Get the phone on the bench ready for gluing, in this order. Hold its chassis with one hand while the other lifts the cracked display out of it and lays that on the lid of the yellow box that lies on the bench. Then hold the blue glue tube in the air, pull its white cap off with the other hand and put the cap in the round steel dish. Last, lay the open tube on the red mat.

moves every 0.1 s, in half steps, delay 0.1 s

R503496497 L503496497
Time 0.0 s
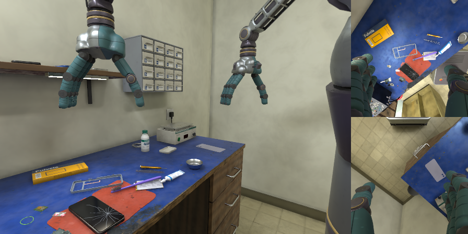C509 R601514514500600500401500485202t500381732i537616735m500616735r463616735e652373429 L441510412500600500599500515202t500620732i537383734m500383734r463383734e514357356

Li500497499r500497499
Li500483493r500483493
Li500472487r500472487
L503496500i500464478r500464478
Li500474482r500474482
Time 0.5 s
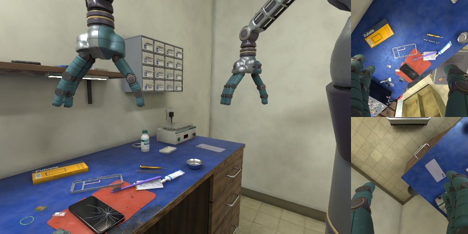C509 R601514513500600500401500485202t500381732i537616735m500616735r463616735e652373429 L441510412500600500599500515202t500620732i537355721m500383734r463355721e514357356

Li500481485r500481485
hold
hold
hold
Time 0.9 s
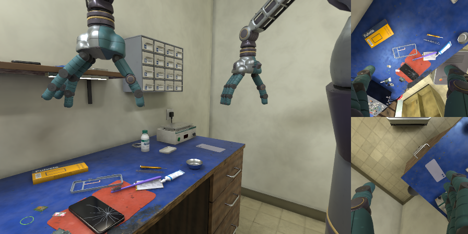C509 R600514513500600500401500485202t500381732i537616735m500616735r463616735e652373429 L442510412500600500599500515202t500619732i537336706m500383734r463336706e513357356

Ri500504499r500504499
Ri500517493r500517493
Ri500527487r500527487
Ri500531483r500531483
Ri500522486r500522486
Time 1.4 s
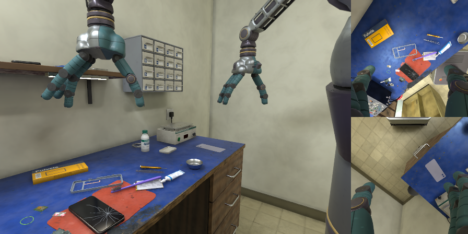C509 R600514513500600500401500485202t500381732i537644722m500616735r463644722e652373429 L441510412500600500599500515202t500619732i537336706m500383734r463336706e513357356

Ri500519485r500519485
Ri500513489r500513489
hold
Rt500501500 Lm500501500
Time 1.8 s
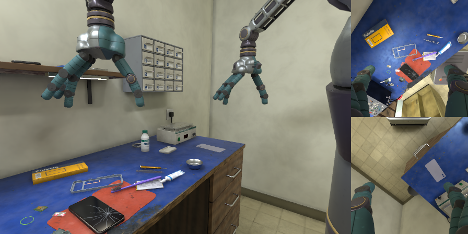C509 R600514513500600500401500485202t500380732i537663707m500616735r463663707e652373429 L441510412500600500599500515202t500619732i537336706m500383734r463336706e513357356

R492500489503494500500t500506500m500494500 L503498494500502500500t500494500m500506500
R477506473504484502500t500511500m500489500 L503504489501504501500t500488500m500512500
R459510457508476503500t500511500m500489500 L503510483501506501500t500489500m500512500
R447512445511470503500t500509499m500489499 L503512480501506501500t500491500m500511500
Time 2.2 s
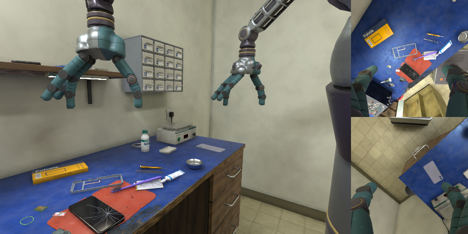C509 R595516509499600503403500474186t500391732i537664707m500605735r463664707e651371427 L442512410499600500599501513185t500609732i537336706m500395735r463336706e513357355

R442512439511466503500t500507499m500489499 L503514480501506499500t500493500m500511500
R442514439511466506500t500506500m500489500 L503516480501508499500t500494500m500511500
R440516441510466507500t500507500m500488500 L503518480501510501500t500494499m500511499
R443516441510466507500t500508500m500487500 L506520478501510501500t500493499m500511500
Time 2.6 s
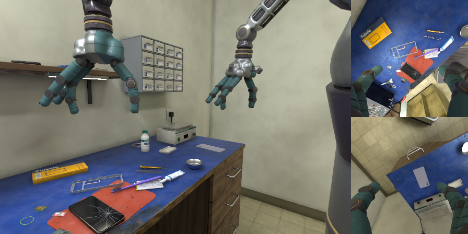C509 R582520497494599511413500450163t500399732i537664707m500591735r463664707e648367421 L442516406500600501600500506163t500601733i537336706m500409735r463336706e512358354

R442514439510466507500t500508500m500488500 L506522475501510501500t500492499m500512500
R441514438508466509500t500508500m500488500 L505522473503510500500t500491500m500513500
R442514439507466510500t500508500m500488500 L503524472503510500500t500491500m500512500
R443514441507464510500t500509500m500488500 L505524470500510500500t500491500m500512500
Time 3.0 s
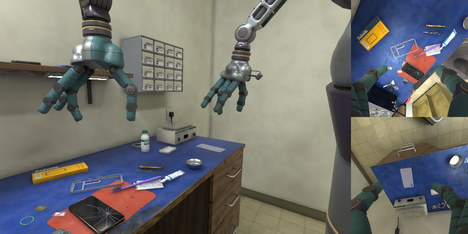C509 R569524484486598515429501430138t500409732i537664707m500575734r463664707e646365418 L442522401500600503600500498138t500591732i537336706m500425734r463336706e510358353

R443514444507464510500t500510500m500495500 L505524473501512501500t500491500m500505500
R442516442505466511500t500510500m500495500 L505524473503512500500t500490500m500505500
R443516441504466513500t500510500m500496500 L505524470503510500500t500490500m500504500
R443516441504466513500t500511500e497518517 L505524470500510500500t500489500
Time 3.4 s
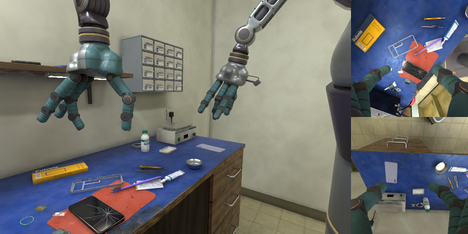C509 R555528472476596515450501413119t500420732i537664707m500567734r463664707e644365418 L443528395500600504599500489119t500580732i537336706m500432734r463336706e508360351

R443516444504466513500t500511499e497522523 L505524473500510500500t500490500
R443516444501464513500t500498500e499528531 L505524473503512500500t500502500
R443516444501464513500t500508499i500496504m500481498r500496504e505534540 L503524472503512500500t500491500i500504504m500519498r500504504
R443516444500466514500t500503500i500501500m500499500r500501500e507540545 L505524470503510500500t500498500i500499500m500501500r500499500
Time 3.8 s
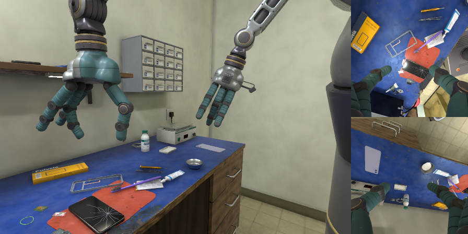C509 R542532459465593510475501403106t500426732i537664707m500561734r463664707e643369422 L443534390501600505598500480107t500574732i537336707m500439734r463336707e505362349

R442518445500466514500t500504500e509548550 L506524472500510500500t500496500
R442516445498466516500t500502500m500509501e513556557 L503524472500510500500t500498500i500499499
R443516446498466516500e514564561 L502524473503512500500
R443516446498466516500 L503524472503512500500
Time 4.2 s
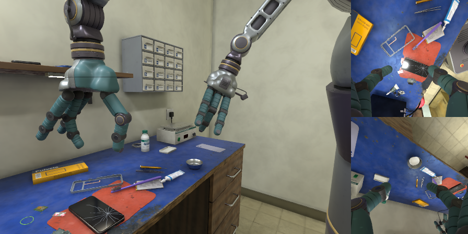C509 R528536447456590500501501400105t500431732i537664707m500564735r463664707e643378430 L444541384501600506596500471106t500569732i537336707m500436734r463336706e502364348

R442518445497464514500m500501500 L506524472501510499500
R442518445495464515500 L505526473501510499500
R440516446494466517500 L503524472503510500500
R440518446494466517500 L503524472501510501500
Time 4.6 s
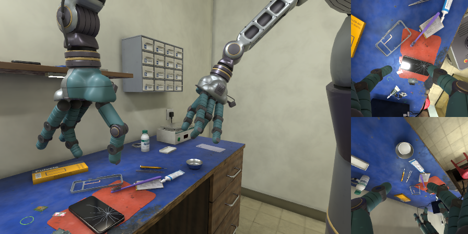C509 R515540435451586486527500404105t500431732i537664707m500565735r463664707e645395443 L444547378503600507593500463105t500569732i537336707m500435734r463336706e498367345

R440518446494466514500 L505522473501510501500
R440518446494466514500 L503522475501510499500
R440518446491466514500 L503522475501510499500
R439518448491468514500e475632529 L503522475501510499500
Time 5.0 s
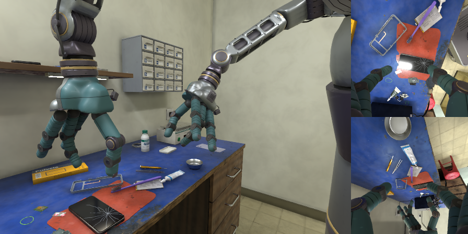C509 R501545423450581469552500415105t500431732i537664707m500565735r463664707e643419452 L445553373504600507590500456105t500569732i537336707m500435734r463336706e495370343

R438518446491468514500e461626515 L503520477503510500500
R438518443491468514500e446622502 L502518476501508501500
R435522438491470511500 L503516477500508500500
R432528432493474510500 L506516480501508499500
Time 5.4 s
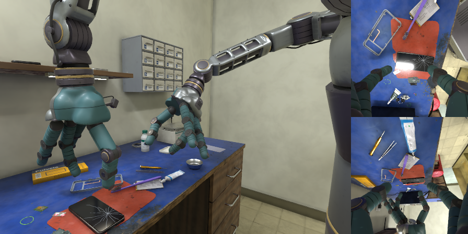C509 R488549411455575452573499431105t500431732i537664707m500565735r463664707e631444453 L445558369504600508586500449105t500569732i537336707m500435734r463336706e492373340

R434536425494482508500 L503516480501508499500
R437540422498490507500 L503516480501506499500
R444540421500498506500 L505514482500506500500
R451540425 L505512482500506500500
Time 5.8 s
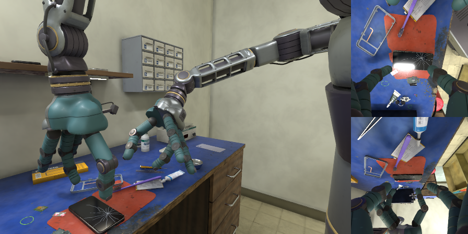C509 R474558394459572444580499440105t500431732i537664707m500565735r463664707e615458444 L445562365505600508583500444105t500569732i537336707m500435734r463336706e489376338

R458538433 L503512483500506500500
R462534440 L502512484501506499500
R466528447 L503510486501506499500
R470524454 L503508486501506501500
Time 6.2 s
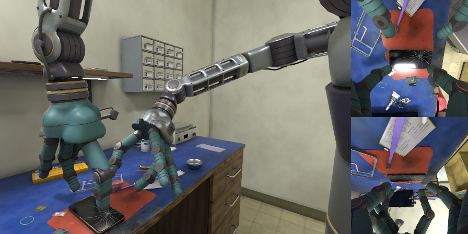C509 R465566381459572444580499440105t500431732i537664707m500565735r463664707e605463437 L445565362507599508580500441105t500569732i537336707m500435734r463336706e487379336

R479512470501502501500 L504506490
R495502486
L501496499
R504496502
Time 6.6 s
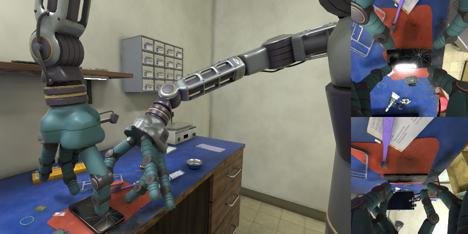C509 R462568377458572444580500439105t500431732i537664707m500565735r463664707e602465434 L446567361506599509579500439105t500569732i537336707m500435734r463336706e486379335

hold
R501496499
R501494499
R503492497 L503494497
R503492497 L504492496
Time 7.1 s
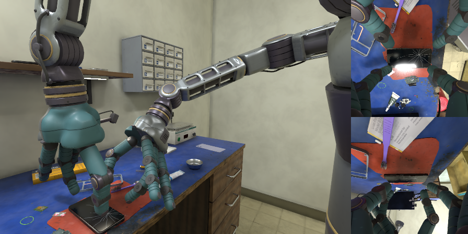C509 R462568377458572445579500439105t500431732i537664707m500565735r463664707e602464434 L446567361506599509580500439105t500569732i537336707m500435734r463336706e486379335

hold
hold
hold
R499500496 L504504504
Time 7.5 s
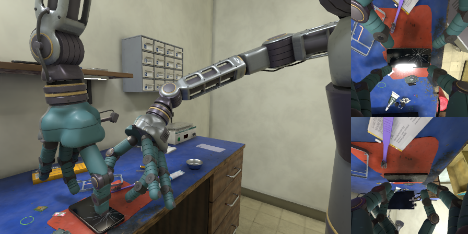C509 R462568377458572445579500439105t500431732i537664707m500565735r463664707e602464434 L446566360506599509580500439105t500569732i537336707m500435734r463336706e487379335

R494506494 L505512511
R492508491500498500500 L507516513500498500500
R492508494 L505514511
R493506493501498501500 L504512510500498500500
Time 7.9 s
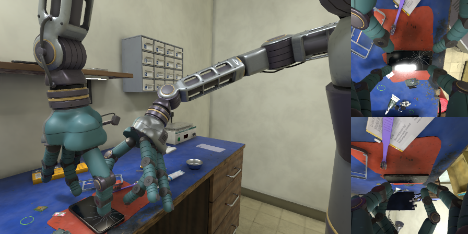C509 R460570376459572444580499440105t500431732i537664707m500565735r463664707e600467432 L447569363506599508580500440105t500569732i537336707m500435734r463336706e485382337

R493506493 L504512507
R494504494 L504512507
R496504496 L503510506
R496504496 L503508503
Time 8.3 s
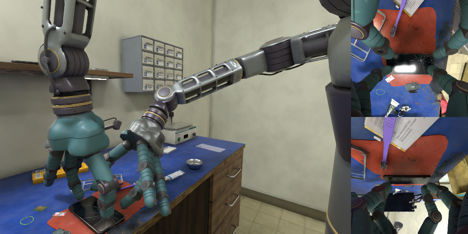C509 R458572375459572444580500441105t500431732i537664707m500565735r463664707e598468430 L447573365507599508581500441105t500569732i537336707m500435734r463336706e483384339

R497504494 L503508500
R497502494500498500500 L504506499
R499500496 L504504499
R500500497 L504506499500498500500
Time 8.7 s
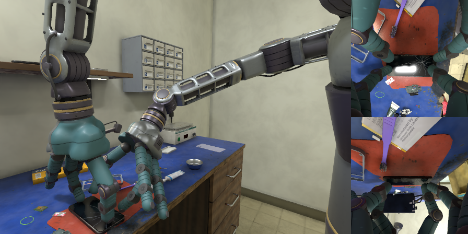C509 R457573374459572443581500441105t500431732i537664707m500565735r463664707e597470428 L447575365506599509580500441105t500569732i537336707m500435734r463336706e482385339

R500500497 Lm500499501
L501506499t500499500
hold
hold
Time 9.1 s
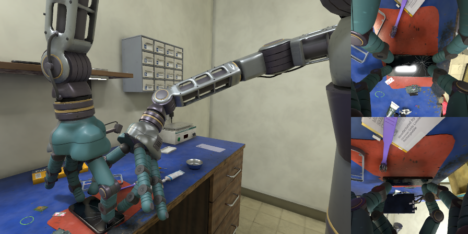C509 R457574374459572444581500441105t500431732i537664707m500565735r463664707e597470428 L447575365506599509581501441105t500569732i537336707m500436734r463336706e482386339

R500500497 Lm500498501
R499504496
R499506493
R500504494
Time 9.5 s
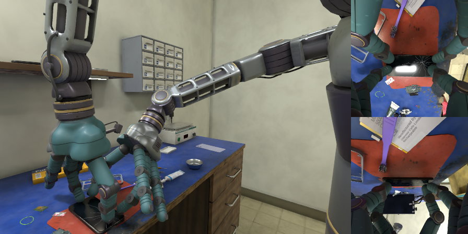C509 R456575374459572443581500441105t500431732i537664707m500565735r463664707e596471427 L447575365506599509581501441105t500569732i537336707m500435734r463336706e482386339

R500500497 Lt500498500
hold
Lm500497502
hold
hold
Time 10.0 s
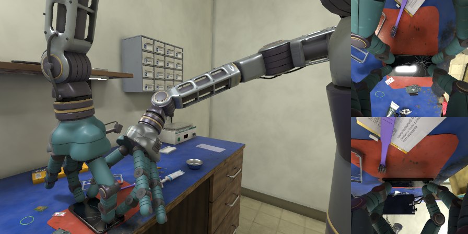C509 R456575373459572444581500441105t500432732i537664707m500565735r463664707e596472427 L447575365505599509581501441105t500569732i537336707m500435735r463336706e482385339

R501500499 Lm500497501
R501502499t500501501 Lt500498500
hold
Lm500496501
Lt500497500
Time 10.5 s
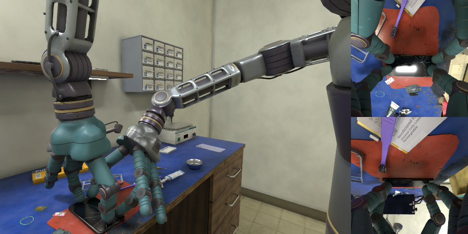C509 R456575374459572444581500441105t500432732i537664707m500566735r463664707e596472427 L447575365505599509581501441105t500568732i537336707m500435735r463336706e482385339

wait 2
R503496497 L501500499m500496500
R503490497 L501492499
Rt500500499 L501492499
R503490497 Lt500501500m500499500
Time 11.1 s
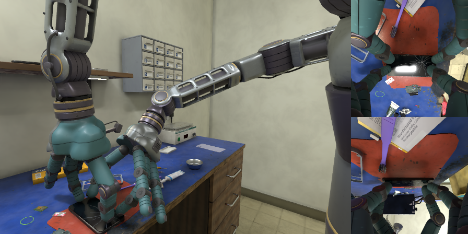C509 R456575374459572444581500441105t500432732i537664707m500565735r463664707e596471428 L447574365506599509581500441106t500566732i537336707m500432735r463336706e483385339

L504494499m500502500
Lt500502500m500503500
hold
hold
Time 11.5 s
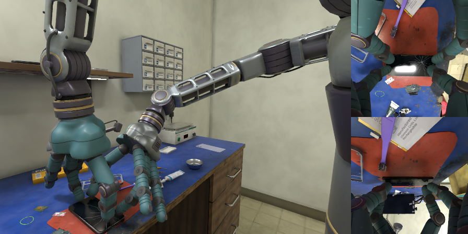C509 R456574373459572444581500441105t500432732i537664707m500565735r463664707e596471428 L447574365506599509581500441105t500568732i537336707m500434735r463336706e483385339

hold
R503498497
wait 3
R500496500t500494500m500505500 Lt500506500m500495500
Rt500489500m500511500 Lt500512500m500489500
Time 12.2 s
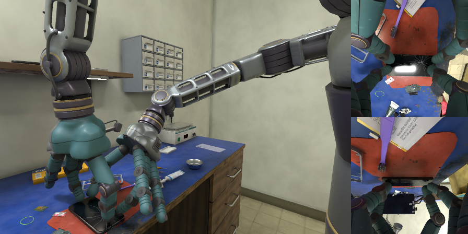C509 R456574373459572444581500441105t500432731i537664707m500566735r463664707e596471427 L447574365506599509581500441105t500568732i537336707m500434735r463336706e483385339

R500494500t500484500m500516500 Lt500515500m500485500
R499494501t500482500m500517500
R499494501499500499500t500484500m500514500 L503496497501500501500
R500496500t500490500
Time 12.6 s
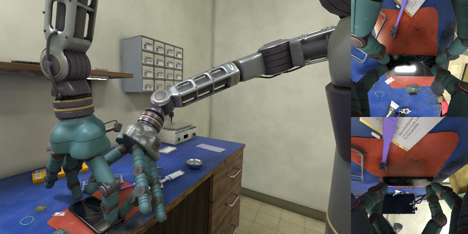C509 R456574374459572443581500441142t500414732i537664707m500584735r463664707e595471427 L447574365506599509581500441134t500582732i537336707m500420735r463336706e483385339

R500496500
R499494501
L503496497
R499494501499500499500
